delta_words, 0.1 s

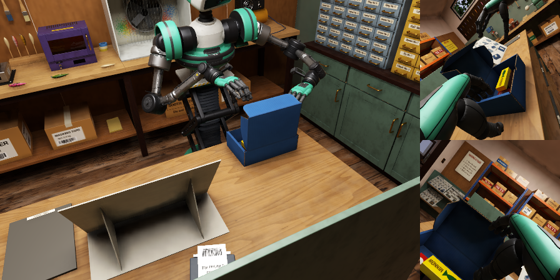R 94 574 1059, 41 75 -52, 46 -66 -59, 83, tips 14 -2 125, 21 96 126, 4 95 126, -13 96 122, -27 94 107. L 314 680 1147, -32 89 -33, 61 46 64, 57, tips 15 -11 125, 21 -83 126, 4 -83 126, -13 -83 122, -28 -85 109. Base. Camera 1584, -4 58 81, 100 6 0

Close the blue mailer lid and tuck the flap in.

R right 6 up 5 away 4 tipnear 1 tipright 1 open 9t501496500i500504500m500504500r500504500l500507497 L right 0 open 1t500499500i500500500m500500500r500500500l500500500 B500500500
